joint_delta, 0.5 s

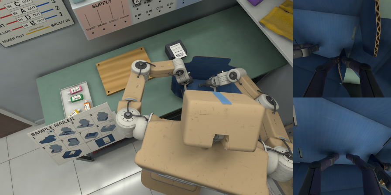R joints 63 3 -71 52 -62 -25 8, 488 -36 21, 20 29 -94, -42 89 19, 16, tips 0 -15 145, 0 18 147. L joints 73 14 -93 81 -59 -28 78, 467 76 43, 33 -19 -92, -29 91 -29, 0, tips 0 4 144, 0 -7 147. Torso joints 503. Base. Camera -126 131 1173, 35 14 -93, 27 -96 -4

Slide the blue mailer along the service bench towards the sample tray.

R502500502500495501502532t500475503i500511500 L491496493480513507483500t500473481i500545463 T499 B500500500
